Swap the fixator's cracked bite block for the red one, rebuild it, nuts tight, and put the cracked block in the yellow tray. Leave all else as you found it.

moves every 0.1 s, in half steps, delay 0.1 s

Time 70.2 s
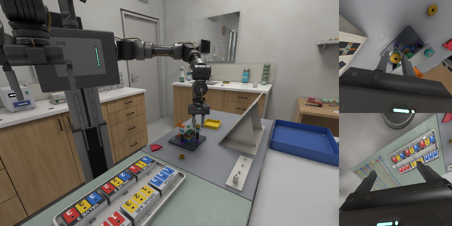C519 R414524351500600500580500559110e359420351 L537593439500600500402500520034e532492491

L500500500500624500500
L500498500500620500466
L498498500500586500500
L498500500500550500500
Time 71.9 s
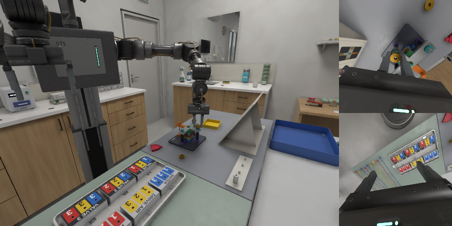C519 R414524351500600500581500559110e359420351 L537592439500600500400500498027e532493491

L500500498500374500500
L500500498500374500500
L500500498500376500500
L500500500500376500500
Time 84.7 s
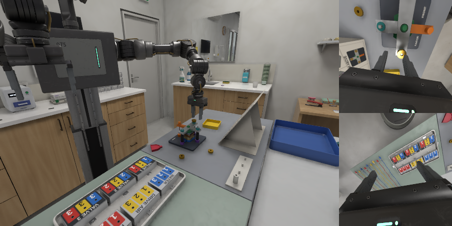C519 R414524351500600500581500559110e359420351 L538587459501600500437500577042e530487510

L488502510500534502500
L493504505500516502500
Le500510502
hold
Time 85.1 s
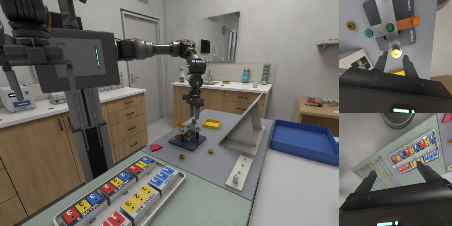C519 R414524351500600500581500559110e359420351 L535587461500600500455500589042e529487513

L500500500500500500500
hold
hold
L500506502500514500500
L500514502500526500500
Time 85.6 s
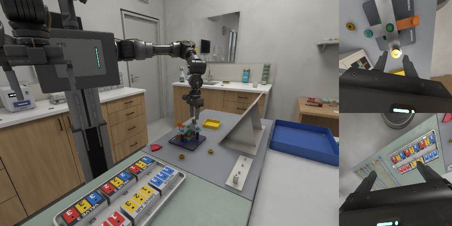C519 R414524351500600500580500559110e359420351 L535587461500600500456500590042e529488513

L498520502500520500500
L498520500500508500500
L500518500
L500514498500500500460
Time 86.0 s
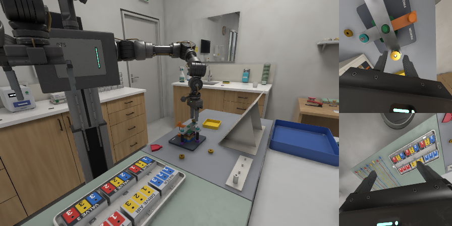C519 R414524351500600500581500559110e359420351 L535591462500600500467500594042e529490512

L500508498500500500460
L500504500500500500460
L500502502500500500466
hold
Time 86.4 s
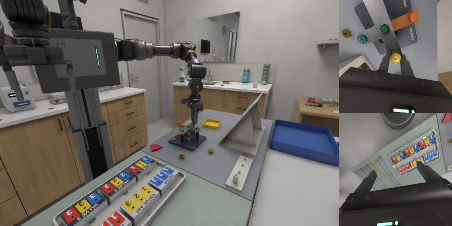C519 R414524351500600500581500559110e359420351 L535593461500600500467499594027e529490512

hold
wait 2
L500502500500452500500
L500502500500402500500
L500500500500380498500e500502502
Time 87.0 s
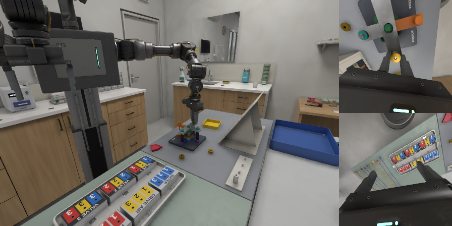C519 R414524351500600500581500559110e359420351 L535593461499600500447499585025e529490512

L500500500500376498500
L500500498500376500500
L500500498500378500500
L500500498500378500500
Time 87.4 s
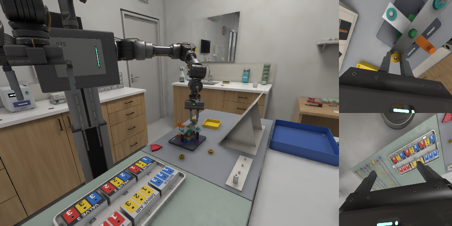C519 R414524351500600500580500559110e359420351 L535593462500600500400500501025e529492513

L500500498500378500500e500502502
L500500498500378500500
L502500498500378500500
L502500498500376500500
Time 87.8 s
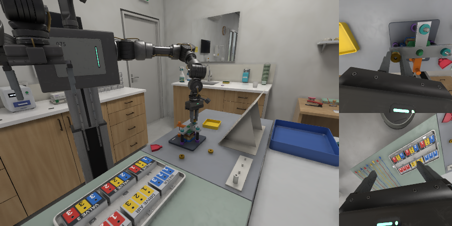C519 R414524351500600500580500559110e359420351 L535593462500600500427500432025e529492513

L502500498500376500500e500502502
L502500498500376498500
L502500500500378498500
L502500500500378500500
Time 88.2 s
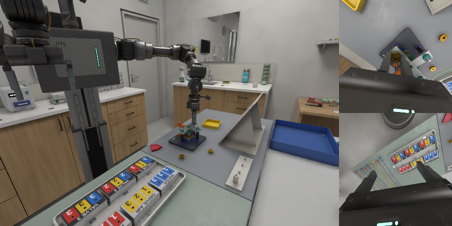C519 R414524351500600500581500559110e359420351 L535593461500600500517500402025e529494514

L502500500500376500500e500502500
L502500500500376500500
L502500500500376500500
L502500500500378500500
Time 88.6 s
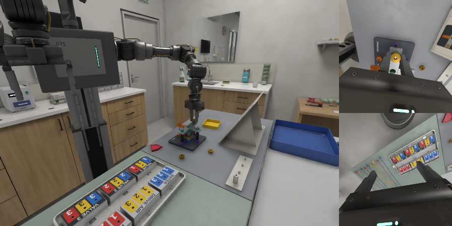C519 R414524351500600500581500559110e359420351 L535593461500600500582500442025e528494514

L502500500500378500500e500502498
L502500500500376500500
L502500500500378500500
L500500500500378500500
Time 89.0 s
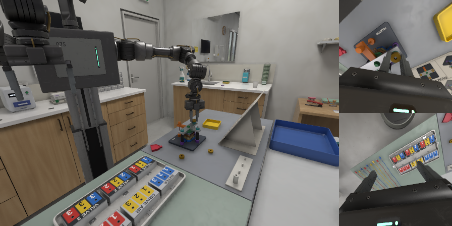C519 R414524351500600500581500559110e359420351 L535593461500600500593500536025e528495515

L500500502500376500500e500500498
L500500502500376500500
L500500500500384500510
L500500500500426500509
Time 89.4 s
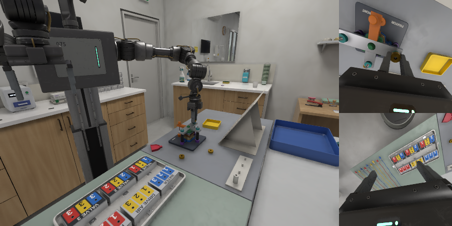C519 R414524351500600500581500559110e359420351 L535593461500600500532500595025e528496515

L500500500500472500500
hold
L498500500500508500500
L498500500500550500500
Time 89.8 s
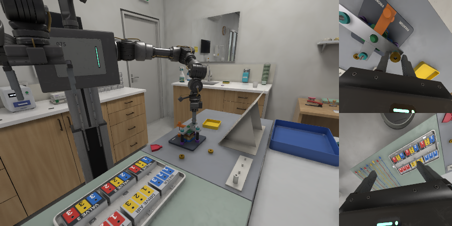C519 R414524351500600500580500559110e359420351 L535593461500600500522500598034e528496515

L500500500500596500500
L500500500500620500500e500494498
L500500500500624500500
L500500500500624500500
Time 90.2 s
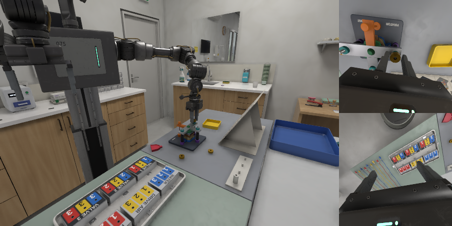C519 R414524351500600500580500559110e359419351 L535593461500600500584500555034e528495515

L500500500500624500500
L500498500500624500500e503490495
L500498500500624500500
L498498500500626500500
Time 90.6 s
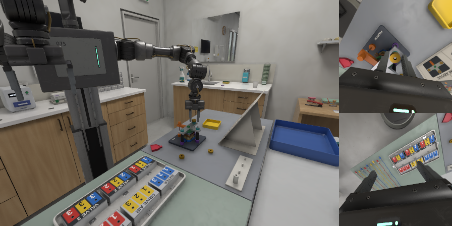C519 R414524351500600500580500559110e359420351 L535593461500600500595500469034e528494514

L498500502500624500500
L500500500500624500500
L502500500500624500500
L500500500500626500500e500494498
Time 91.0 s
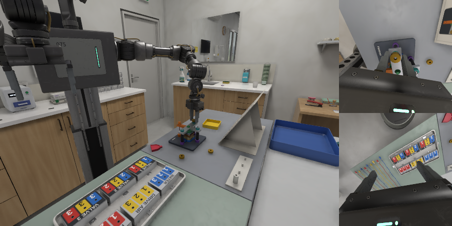C519 R414524351500600500581500559110e359420351 L535593461500600500545500411034e528494514

L500500500500624500500
L500500500500624500500
L498500500498626500500e502490498
L498498500498626500500
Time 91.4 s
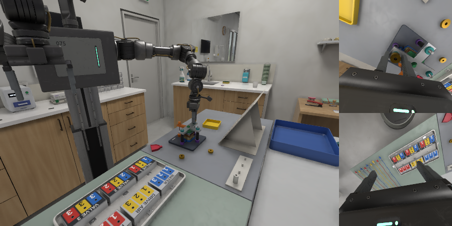C519 R414524351500600500580500559110e359420351 L535593461500600500448500414034e529492513

L500498500500624500500
L500500502500624500500
L500502500500624500500
L500500500500622500500
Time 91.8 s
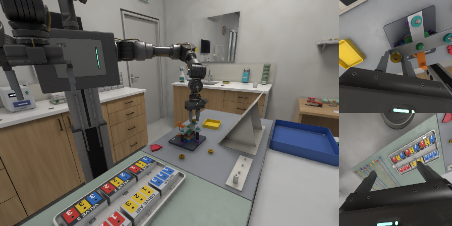C519 R414524351500600500581500559110e359420351 L535593461500600500401500487034e529492513

L500498500500624500500e501492496
L500498500500626500500
L500500500500618500466
L498500500500586500500
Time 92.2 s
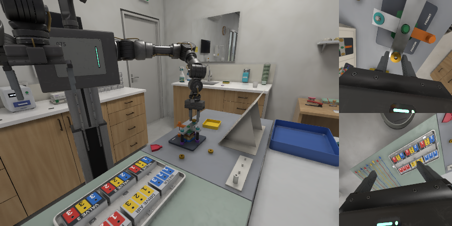C519 R414524351500600500580500559110e359420351 L535593462500600500427500568033e529491512

L498500500500552500500
L500498500500524500500
L500498500
hold
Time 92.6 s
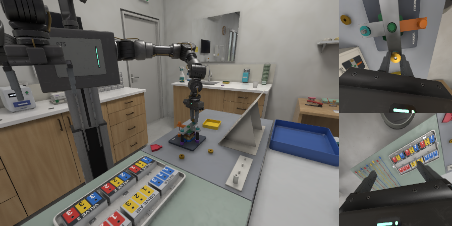C519 R414524351500600500581500559110e359420351 L535593461500600500445500584025e529491512

hold
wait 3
L500498500500450500500e500498500
L500498500500400500500
L500498500500378500500
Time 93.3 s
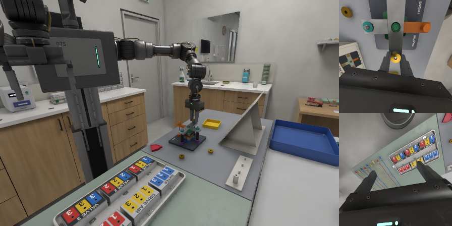C519 R414524351500600500581500559110e359420351 L535593462500600500420500560025e529491512

L500498500500378500500
L500498498500376500500e499502504
L500498498500374500500
L500498498500374500500
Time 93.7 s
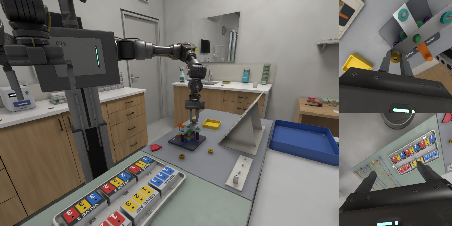C519 R414524351500600500580500559110e359420351 L535593462500600500403500476025e529492513

L500498498500376500500e499502504
L502498498500376500500
L502498498500376500500
L502498500500376498500e500502502
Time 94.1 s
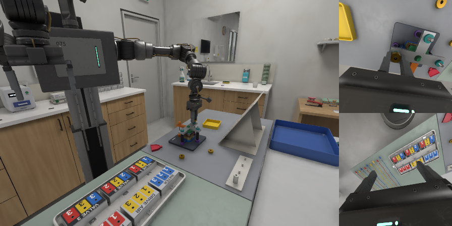C519 R414524351500600500580500559110e359420351 L535593461499600500458500409025e529493514

L502498500500376498500
L502498500500374498500
L502498500500374500500
L502498500500374500500e500502500
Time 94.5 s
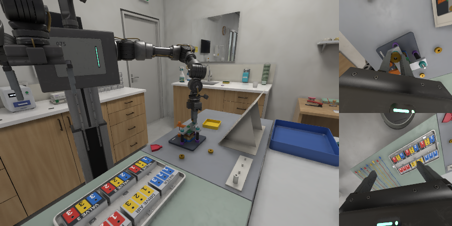C519 R414524351500600500581500559110e359420351 L535593461500600500545500411025e528494514

L502498500500376500500
L502498500502376500500
L502498500502374500500
L502498500500374500500e500502500
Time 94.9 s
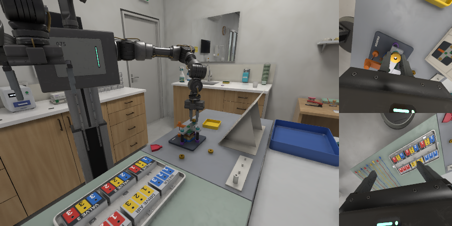C519 R414524351500600500581500559110e359420351 L535593461500600500595500468025e528495514

L502498500500374500500
L502498500500374500500
L500498500500376500500e500500498
L500498500502376500500
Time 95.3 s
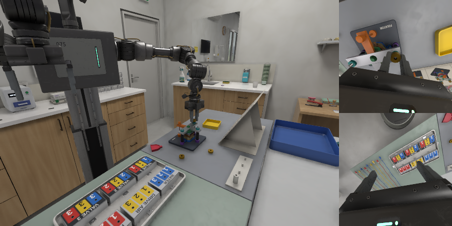C519 R414524351500600500581500559110e359420351 L535593461500600500584500555025e528496515

L500498500502384500510
L500498500500424500509
hold
hold
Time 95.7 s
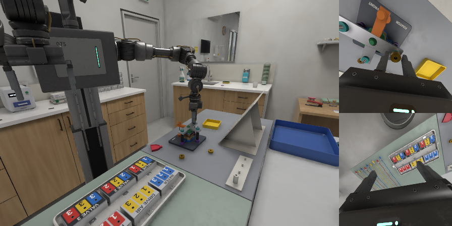C519 R414524351500600500581500559110e359420351 L535593461500600500532500595035e528496515

L498500500500508500500
L500500500500550500500
L500500500500596500500
L500500500500620500500e503490497
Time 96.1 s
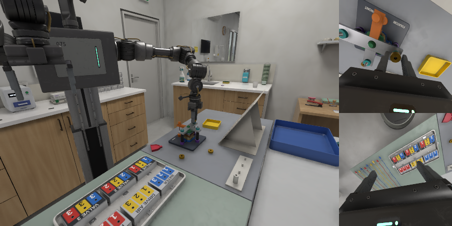C519 R414524351500600500581500559110e359420351 L535593461500600500562500579034e528496515

L498500500500624500500
L500498500500624500500
L500500502500624500500
L500500502500626500500
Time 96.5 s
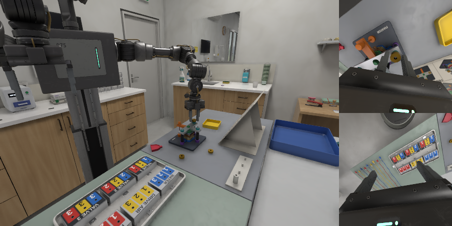C519 R414524351500600500581500559110e359420351 L535593461500600500600500501034e528495514

L500500500500624500500
L500500500500624500500e501494494
L500500500500624498500
L500500500500626500500
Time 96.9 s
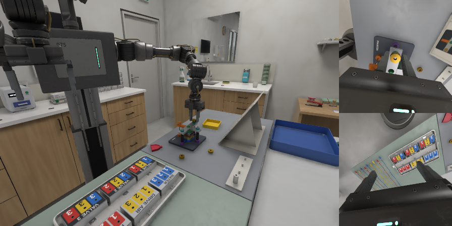C519 R414524351500600500580500559110e359420351 L535593461500600500564500423034e529494514

L498500500500626500500
L500498500500624500500e500494500
L500498500498624500500
L500500500500624500500
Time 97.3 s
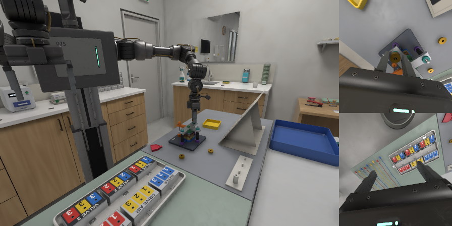C519 R414524351500600500581500559110e359419351 L535592461500600500479500402034e529493514

L500502502500624500500e503490495
L500500500500626500500
L500498500500626500500
L498498500500624500500
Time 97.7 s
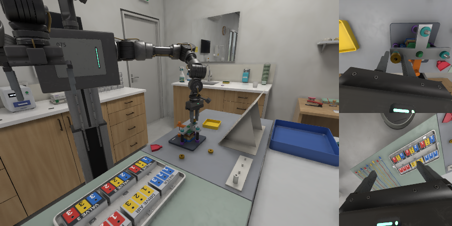C519 R414524351500600500581500559110e359420351 L535593461500600500411500455034e529492513

L498500500500624500500
L500500500500624500500
L500500500500624500500e500494498
L500498500500624500500
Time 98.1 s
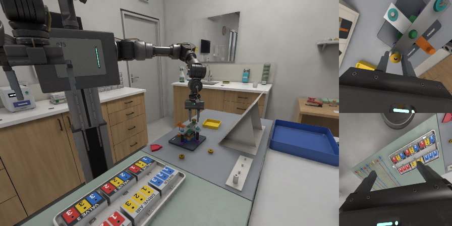C519 R414524351500600500581500559110e359420351 L535593461500600500409500542034e529491513

L500498500500620500466
L500500500500588500500
L500500500500552500500
L500500500500522500500
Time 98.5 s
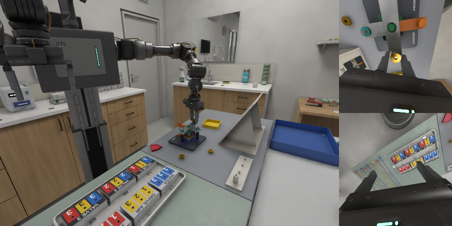C519 R414524351500600500580500559110e359420351 L535593461500600500453500588025e529491513

L500500500
hold
hold
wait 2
L500500500500452500500e503496495
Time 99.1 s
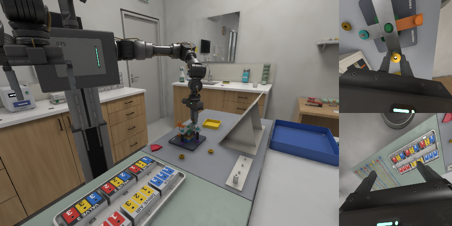C519 R414524351500600500580500559110e359420351 L535593461500600500455500589025e529491513

L500500500500402500500
L500500500500378500500
L500500498500376500500
L500500498500376500500
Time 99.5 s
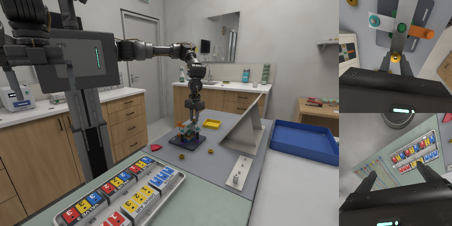C519 R414524351500600500581500559110e359420351 L535593462500600500410500543025e529491513

L500500498500374500500e500500500
L500500498500376500500
L500500498500376500500
L500500498500376500500
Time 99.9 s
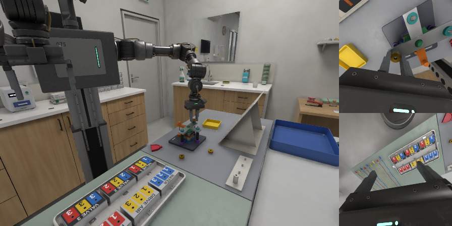C519 R414524351500600500580500559110e359420351 L535592462500600500410500456025e529492513

L502500498500374500500
L502500498500374500500e500502502
L502500498500376500500
L502500498500376498500
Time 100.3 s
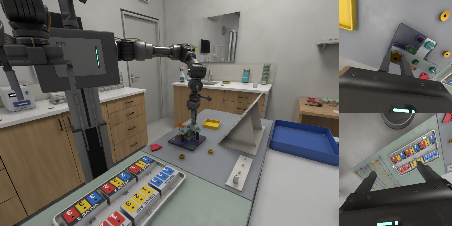C519 R414524351500600500580500559110e359420351 L535592461500600500468500405025e529493514

L502500500500376498500
L502500500500376500500e500500500
L502500500500376500500
L502500500500376498500
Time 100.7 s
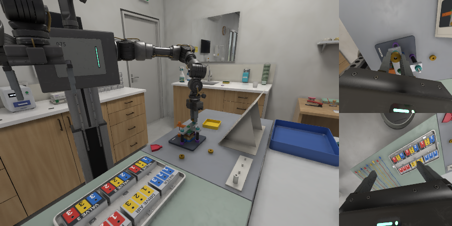C519 R414524351500600500581500559110e359420351 L535592461500600500563500422025e528494514

L502500500500374500500
L502500500500376500500
L502500500500374500500e500502500
L502500500500376500500
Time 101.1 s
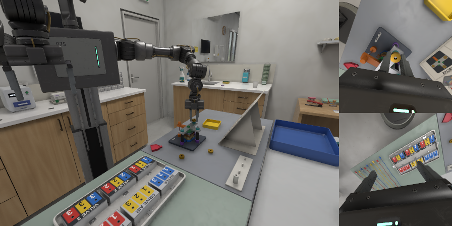C519 R414524351500600500581500559110e359420351 L535592461500600500600500501025e528495515

L500500500502376500500
L500500500500376500500
L500500500500384500510e500502498
L500500500500426500509
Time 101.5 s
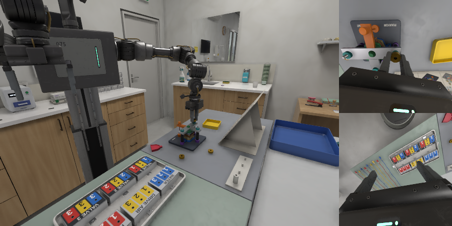C519 R414524351500600500580500559110e359420351 L535592461500600500562500578025e528496515

L500500500500470500500
hold
L500500502500508500500
L500500502500550500500
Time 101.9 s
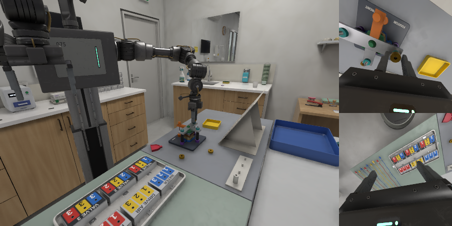C519 R414524351500600500580500559110e359420351 L535592461500600500543500590034e528496515

L498500500500596500500
L498500498500618500500
L500500500500624500500e500494498
L500500500500624500500
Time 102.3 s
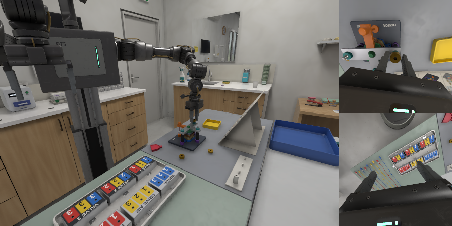C519 R414524351500600500581500559110e359420351 L535592461500600500590500544034e528495515

L500500500500626500500
L500500502500626500500e503492495
L500498500500624500500
L500498498500622500500
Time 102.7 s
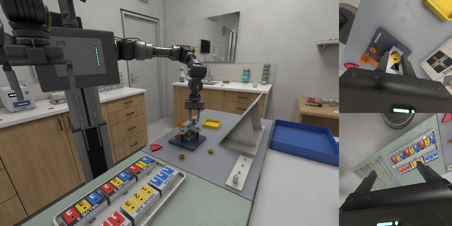C519 R414524351500600500580500559110e359420351 L535593462500600500590500457034e529494514

L498498500500624500500
L500500500500624500500
L500500500500624500500
L500500500500624500500e500494500
